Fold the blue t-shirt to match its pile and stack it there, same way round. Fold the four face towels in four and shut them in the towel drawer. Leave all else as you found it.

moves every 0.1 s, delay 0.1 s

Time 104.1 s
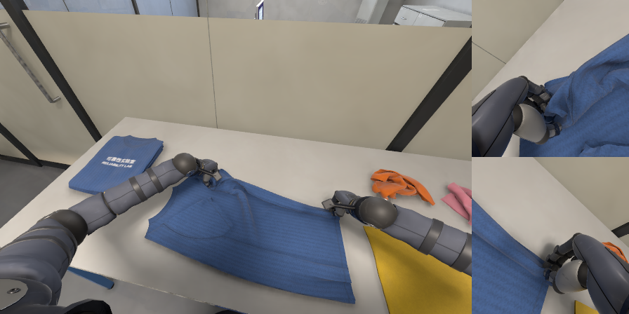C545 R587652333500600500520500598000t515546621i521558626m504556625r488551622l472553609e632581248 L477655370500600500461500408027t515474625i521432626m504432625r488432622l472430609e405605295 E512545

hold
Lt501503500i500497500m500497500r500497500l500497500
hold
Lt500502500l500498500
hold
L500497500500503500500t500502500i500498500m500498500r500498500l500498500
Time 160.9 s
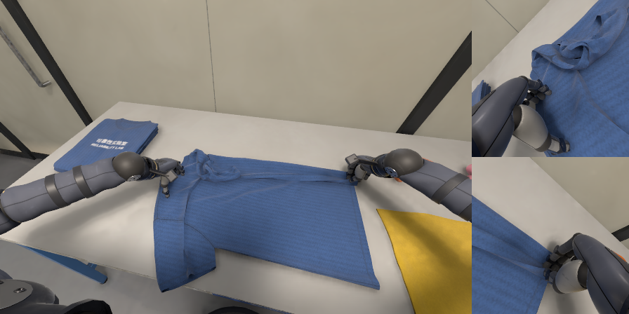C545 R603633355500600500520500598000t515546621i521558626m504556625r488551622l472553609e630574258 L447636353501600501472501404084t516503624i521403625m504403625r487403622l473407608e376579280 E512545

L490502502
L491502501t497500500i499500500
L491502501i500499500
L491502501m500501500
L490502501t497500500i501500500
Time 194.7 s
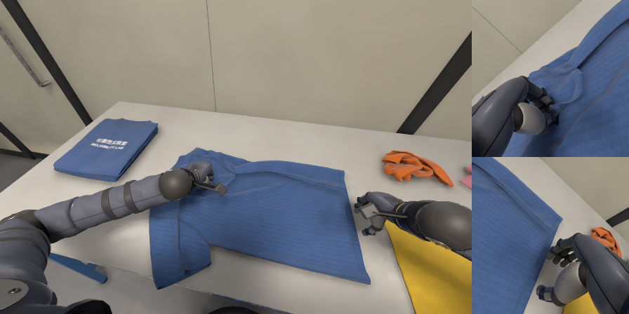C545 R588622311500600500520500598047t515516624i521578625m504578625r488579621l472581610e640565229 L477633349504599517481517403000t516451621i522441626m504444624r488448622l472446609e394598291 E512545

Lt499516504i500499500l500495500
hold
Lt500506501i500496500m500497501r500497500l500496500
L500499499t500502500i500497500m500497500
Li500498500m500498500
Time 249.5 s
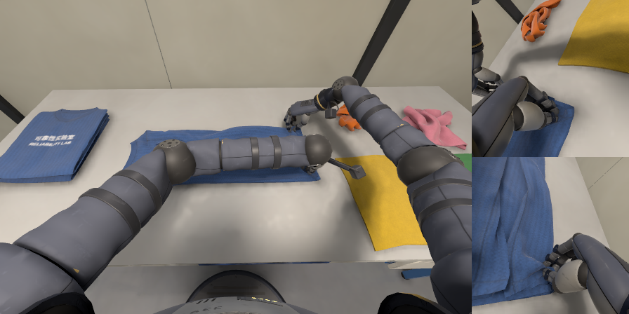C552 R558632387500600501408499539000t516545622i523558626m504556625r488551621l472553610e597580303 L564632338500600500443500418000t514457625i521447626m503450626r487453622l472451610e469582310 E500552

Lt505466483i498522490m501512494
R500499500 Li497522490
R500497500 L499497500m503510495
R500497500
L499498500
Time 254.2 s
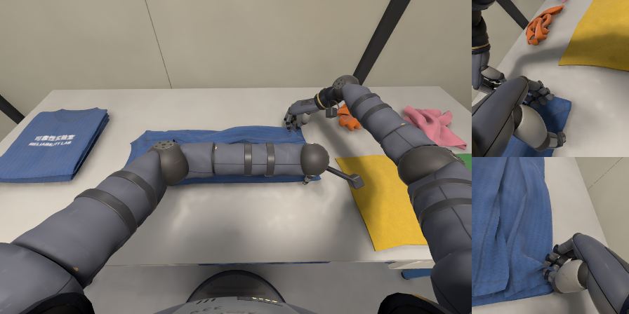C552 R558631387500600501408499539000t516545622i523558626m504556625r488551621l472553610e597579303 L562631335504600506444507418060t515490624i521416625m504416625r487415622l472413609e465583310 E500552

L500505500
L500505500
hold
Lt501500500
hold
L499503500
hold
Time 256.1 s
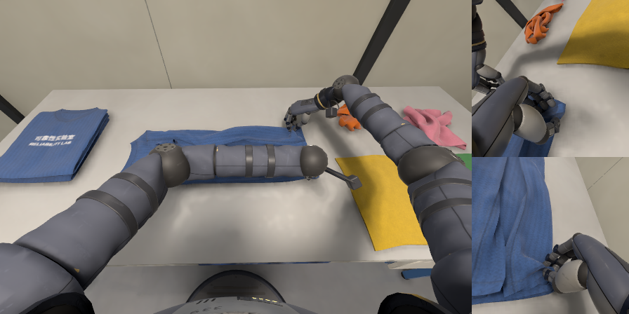C552 R558631387500600501408499539000t516545622i523558626m504556625r488551621l472553610e598579304 L563633336504600506444507418022t516467622i521432624m504428624r488430622l472428610e466585309 E500552

Lt500504502i500499501m500499501r500502500l500502500
L500502500t500497500i500502500m500500501r500503500
L501502501t501489498i500506499m500502500r500504500l500504500
Lt502485496i500508498m500504499
L501502501t502482494i500510498m500506499r500502500l500503500
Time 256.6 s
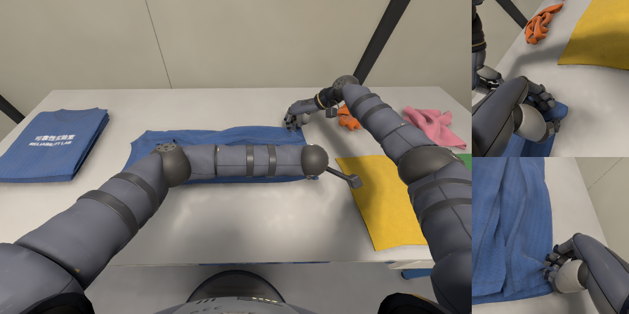C552 R558631387500600501408499539000t516545622i523558626m504556625r488551621l472553610e598579304 L563633336504600506444507418017t516464622i521435624m504430625r488433622l472431610e466584309 E500552

Lt502485494i499510498m500506499r500503500
L500501501t501488495i499508498m500506499l500503500
Lt501488495i499510497m500505499r500503500l500503500
L501501501m500505499r500503500l500503500
L501501501t502486494i500512496m500505499r500503500l500503500
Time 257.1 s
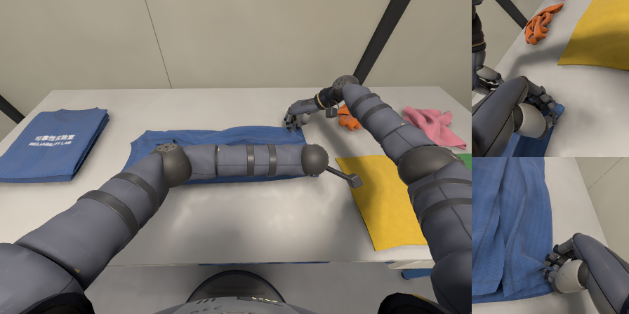C552 R558631387500600501408499539000t516545622i523558626m504556625r488551621l472553610e598579304 L564633337504600506444507418001t516454620i520440624m504437623r488437622l472435610e466584309 E500552

Lt502485493i500513496m500505499r500503500
L500500501t502484493m501505499l500502500
Lt502483492i500515495m501505499r500502500
L501500501t502482491m500506498r500502500l500502500
L501500501t502482491i499516494m500506498r500502500
L501499501r500502500l501502500
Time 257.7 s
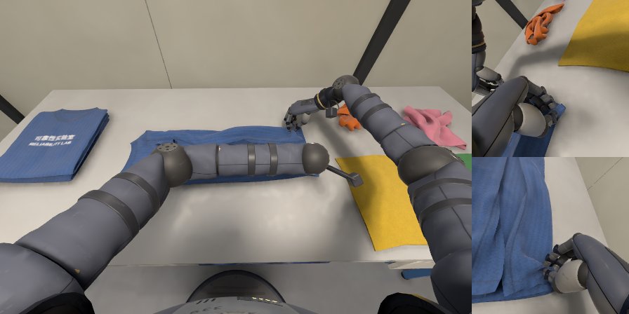C552 R558631387500600501408499539000t516545622i523558626m504556625r488551621l472553610e598579303 L564633337504600506444507418000t517453620i521439625m504439624r488441622l472439610e467584309 E500552

Lt502481490i499517494
L500499501
Lm500506498
Lr500501499l500501500
Lt502480490
Li500518493r500501500
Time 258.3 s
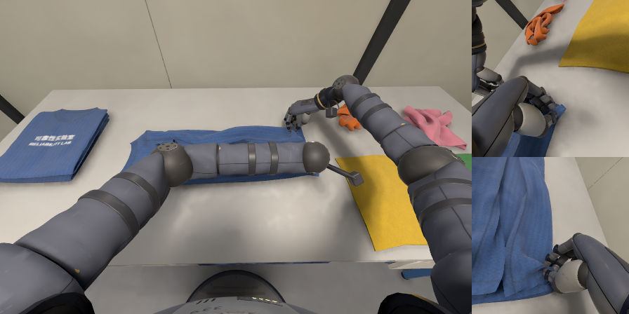C552 R558631387500600501408499539000t516545622i523558626m504556625r488551621l472553610e598579303 L564632338504600506444507418000t517453621i520439625m504440624r488443622l473442610e467584309 E500552

Lr500501500
Lm501506498l500501500
L500499500
Lr500501500
Lt502480489
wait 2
R500498500 L500498500
R499496500 L499496500
R499495500 L499494499499501500500
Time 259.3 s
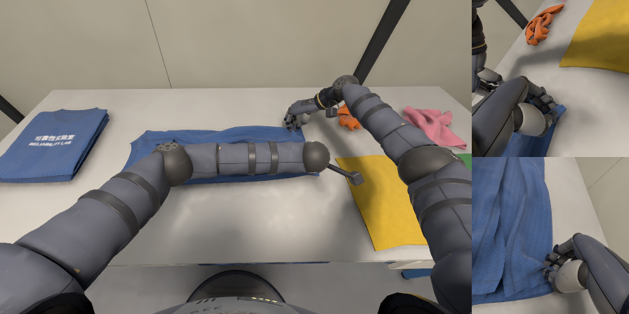C552 R558630387500600501408499539000t516545622i523558626m504556625r488551621l472553610e598579303 L564632338504600506444507418000t517453621i521439625m505440624r488444622l473443610e467584309 E500552

R499495500 L499494499
R499495500500499500500 L498494499
R499494500 L498494499499500501500e499493503
R497491500 L497490499
R496487500499500499500 L495486499499500501500
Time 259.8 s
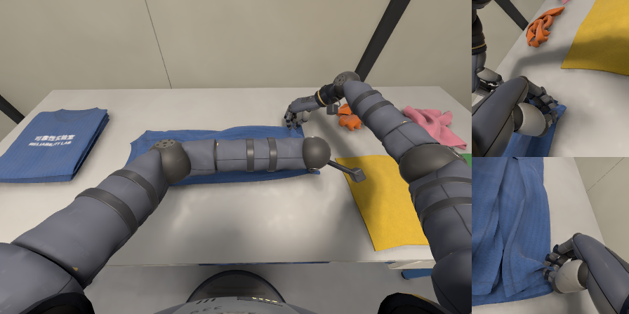C552 R558628387500600501408499539000t516545622i523558626m504556625r488551621l472553610e598578304 L563628337503600504443505418000t517453621i521439625m505440624r488444622l473443610e466582310 E500552

R496484500 L493485498498500501500
R494483501500500500500 L494484498
R495484501 L494484498499500501500e496485506
R495485500 L494484498499500502500e496478508
R495484501 L494484498498500502500e496482506
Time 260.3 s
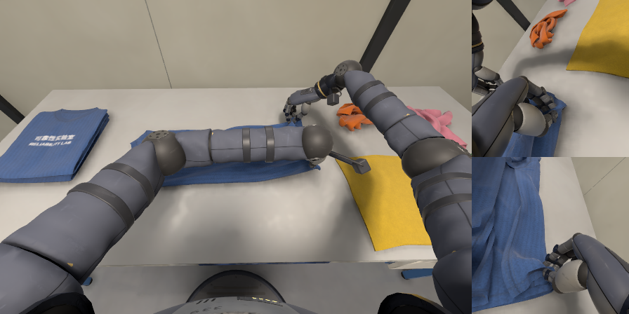C552 R555620387500600500408500539000t516545622i523558626m504556625r488551621l472553610e598575305 L560620336502600502443503418000t517453621i521439625m505440624r488444622l473443610e464577313 E500552

R496485501 L494485498e496489504
R497491500 L496491499e497494502
hold
hold
hold
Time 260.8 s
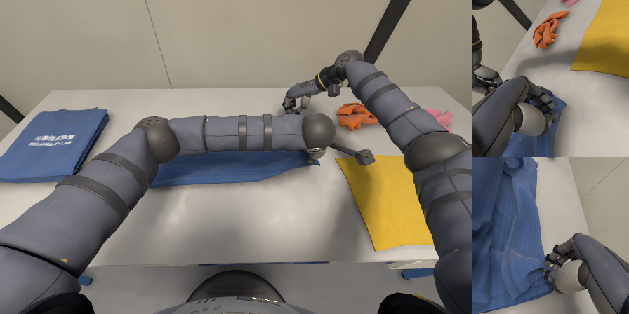C552 R554614388500600500408500538000t516545622i523558626m504556625r488551621l472553610e598572306 L558615335500600500443500418000t517453621i521439625m505440624r488444622l473443610e462571315 E500552

hold
hold
hold
R498496501 L498495499e498494502
R495491501 L495490499e494488504
R491486501 L490485499e492483505
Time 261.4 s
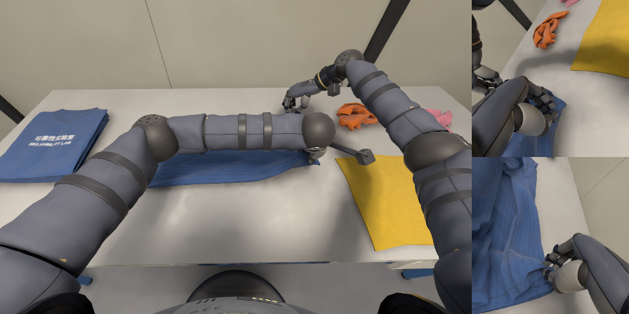C552 R553613388500600500408500539000t516545622i523558626m504556625r488551621l472553610e597572306 L557613335500600500443500418000t517453621i521439625m505440624r488444622l473443610e462570315 E500552

R489483502500499500500 L486481498e489483505
R485479502 L483476498e483478506
R482477502500499500500 L480473498e480471506
R481476503 L478472497e480474504
R479476503500499500500 L476472497e478481503
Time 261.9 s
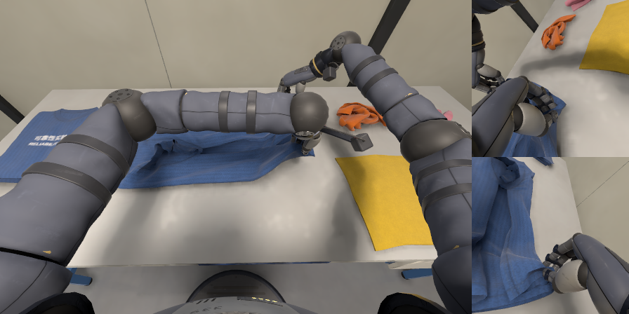C552 R546602389500600500407500537000t516545622i523558626m504556625r488551621l472553610e594568309 L549601334500600501443501418000t517453621i521439625m505440624r488444622l473443610e454558318 E500552

R477479502e487490507 L474475497e476486501
R476481501500499500500e487489507 L472477498
R475480502501498500500e485487507 L471479498m500506497
R473484500e484491507 L469483497
R471484500500499501500e484493505 L469483498499499500500e472496498
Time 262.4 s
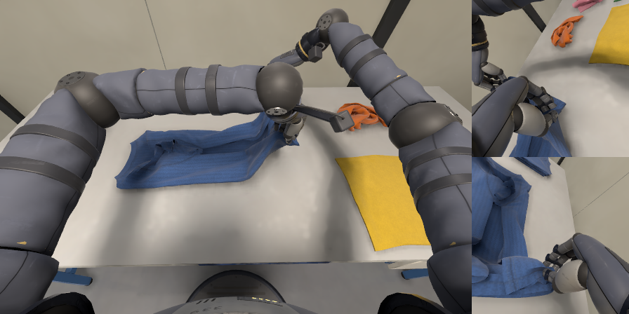C552 R533591390500600500406500535000t516545622i523558626m504556625r488551621l472553610e586561313 L534589333500600501443501418000t517453621i521439625m504440624r488444622l473443610e440551319 E500552

R471486500501499502500e484494506 L468484498e472501495
R471487500501499503500e485494505 L467485497
R471488500501499503500 L467487497500499501500
R470489500501499503500 L467488498
R469490499502500504500 L466489498500498500500
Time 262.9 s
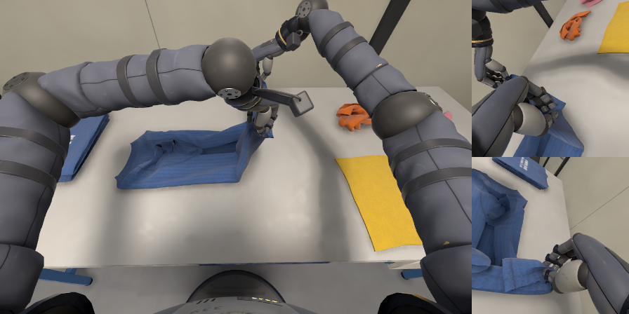C552 R516584390496600501406496533000t516545622i523558626m504556625r488551621l472553610e577558316 L516581331500600500444500417000t517453621i521439625m504441624r488444622l473443610e424549316 E500552

R469491499502500504500 L465490498
R469493499502499504500 L466492498500499501500
R473495500501499504500 L470495498499499501500
R477497500501500503500 L476496499
R483498499501500502500 L482498499500499500500
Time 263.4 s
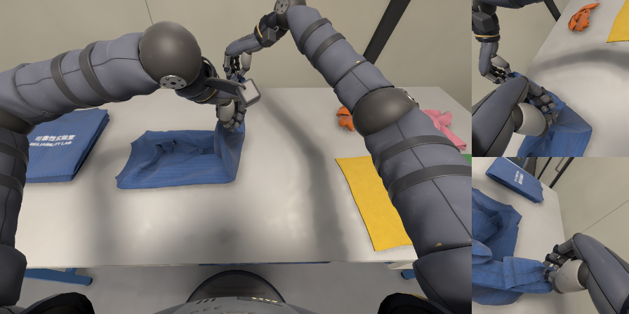C552 R500581390489599504406488532000t517545622i523558626m504556625r488551621l472553610e568557318 L498577331500600500446500416000t517453621i521439625m504441624r488444622l473443610e407549309 E500552

R489498499501500502500 L488499499
R495499500 L494499500
R499500500
L500500500
hold
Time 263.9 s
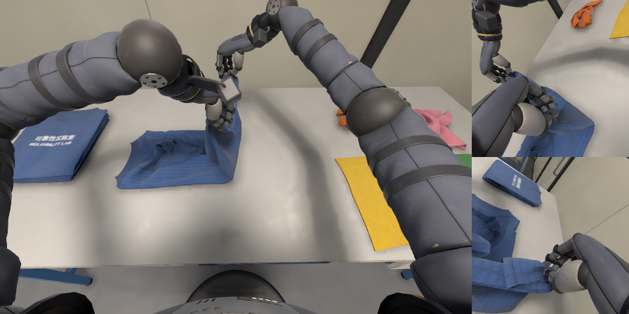C552 R495580390487599505406486532000t517545622i523558626m504556625r488551621l472553610e565557318 L493576331500600500447500415000t517453621i521439625m504441624r488444622l473443610e402549306 E500552

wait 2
R502500500 L501500500 B500500501
R503500500 L502500500 B500500503
R503499500 L502500500 B500500506
R504499500500501500500 L503499500 B500500509
R505499500 L503499500500501500500 B500500511
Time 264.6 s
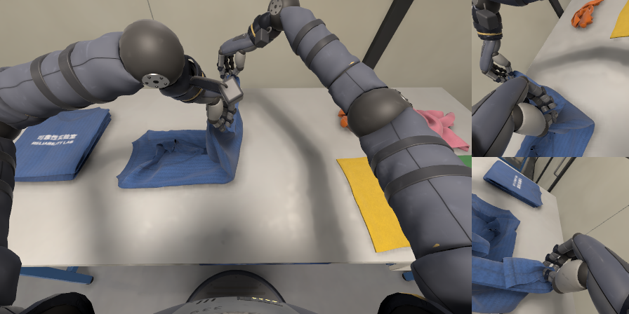C552 R497580390487599505406486532000t517545622i523558626m504556625r488551621l472553610e566558318 L494576331500600500447500415000t517453621i521439625m504441624r488444622l473443610e402549307 E500552

R508500500500501500500 L505500500500502500500 B500500512
R511500500500502500500 L508500500500502500500 B500500514
R514500500500503500500e514499499 L510500500500502500500 B500500516
R516500499500503500500 L511500500500503500500 B500500518
R518499499500503500500 L511499500500503500500 B500500519
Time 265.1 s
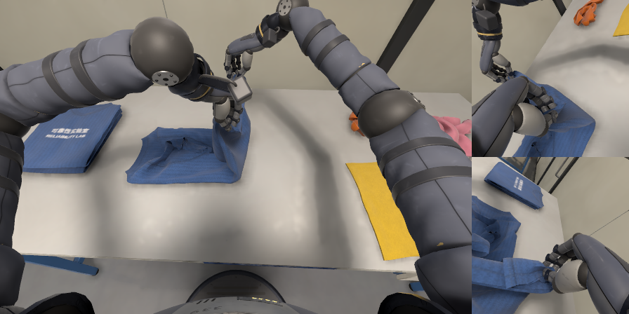C552 R503580390487599505408486536000t517545622i523558626m504556625r488551621l472553610e572558317 L498576331500600500444500417000t517453621i521439625m504441624r488444622l473443610e406549309 E500552

R519499499500503500500 L512499500500503500500 B500500520
R521500499500503500500 L514500499500504500500e511495505 B500500521
R523500499499504500500 L516500499500504500500 B500500522
R525500498499504500500 L516500499500504500500 B500500523
R525500497500504500500 L516500499500504500500 B500500523
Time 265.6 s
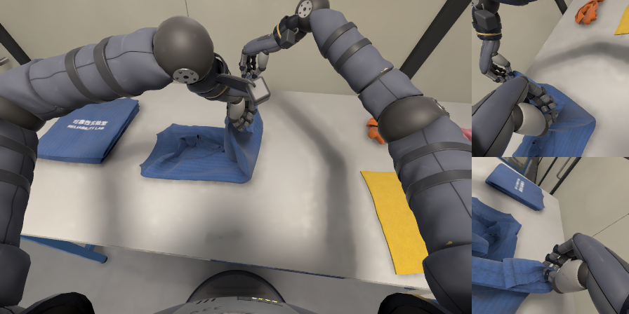C552 R514580389487599506410486542000t517545622i523558626m504556625r488551621l472553610e582559315 L505576331500600500439500421000t517453621i521439625m504441624r488444622l473443610e412548312 E500552

R526500497500504500500 L517500499500504500500 B500500523
R526500497500504500500 L517499499500505500500 B500500524
R526500496500504500500 L517500498500505500500 B500500524
R526500496500504500500 L517500497500504499500 B500500523
R527499495500505500500 L517500497500504499500 B500500522
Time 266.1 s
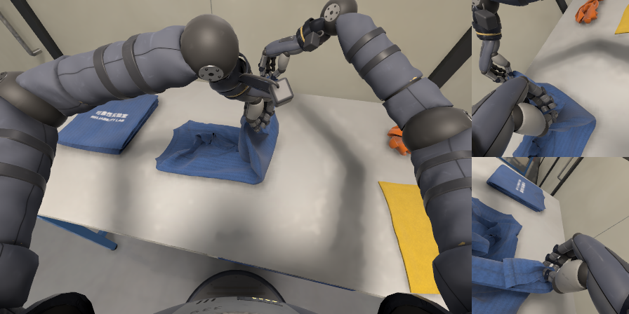C552 R529580388488599507414486549000t517545622i523558626m504556625r488551621l472553610e593562310 L515576330500600500432499427000t517453621i521439625m504441624r488444622l473443610e419548315 E500552

R527499495500505500500 L518499497501505500500 B500500521
R525500494500504500500e520499489 L517500497501505500500 B500500520
R524500494499504500500 L516500497500504500500 B500500519
R522499495500504500500 L514500497500504500500 B500500517
R521500495500503500500 L513499497500503500500 B500500516
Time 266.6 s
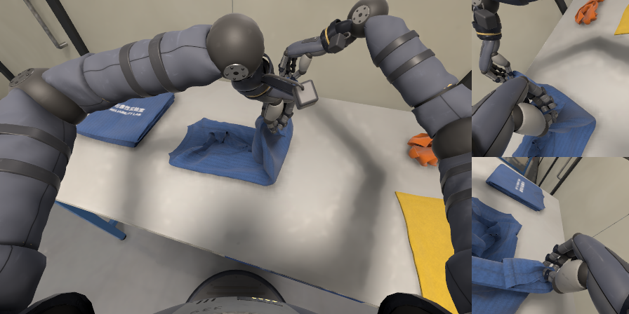C552 R543579385489599508419486556000t517545622i523558626m504556625r488551621l472553610e603562304 L524576329500600500426500433000t517453621i521439625m504441624r488444622l473443610e427548317 E500552

R520500494500503500500 L513500496500503500500 B500500514
R517500494500503500500 L512500497500503500500 B500500512
R515500495500503500500 L511500497500503500500 B500500510
R514500496500503500500 L509500497500503500500 B500500508
R511500497 L507500498 B500500506
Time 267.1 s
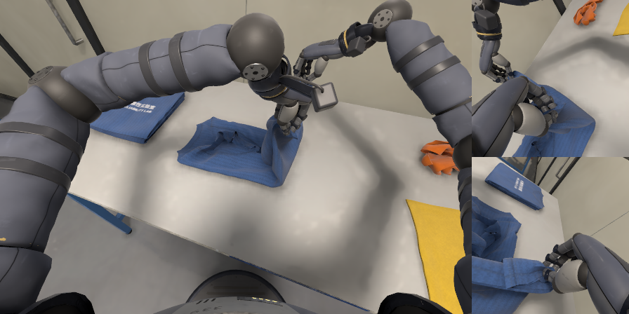C552 R552580382489599509422486561000t517545622i523558626m504556625r488551621l472553610e610563299 L531576327500600500422500437000t517453621i521439625m504441624r488444622l473443610e433548318 E500552

R509500497500501500500 L505499498500501500500 B500500504
R507499497500501500500 L505499498
R506499498500501500500 L504500499500501500500
R505499498500501500500 L503500499
R503500499 L501500499500501500500
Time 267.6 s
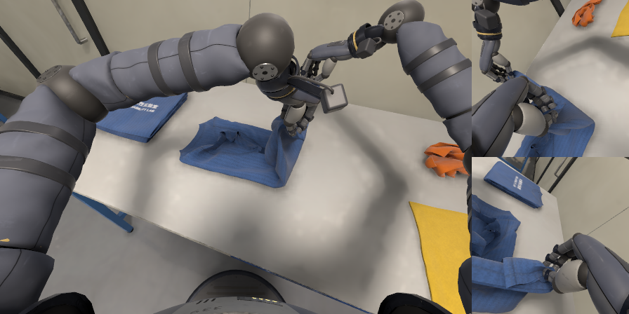C552 R557580381489599509424486563000t517545622i523558626m504556625r488551621l472553610e613563297 L533576326500600500421500439000t517453621i521439625m504441624r488444622l473443610e436548318 E500552

hold
hold
hold
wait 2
R496500501 L496500501
R492501502 L491500502
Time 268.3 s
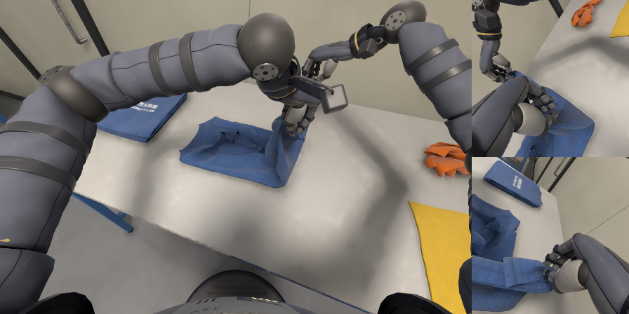C552 R557580381489599509424486563000t517545622i523558626m504556625r488551621l472553610e614563296 L533576326500600500420500439000t517453621i521439625m504441624r488444622l473443610e436548318 E500552

R487501504501500501500 L486501504500499500500
R483502506502499502500 L482502506
R480504507 L478503508500498500500
R476505507501499502500 L475504508
R474506508502499502500 L473506508500499500500
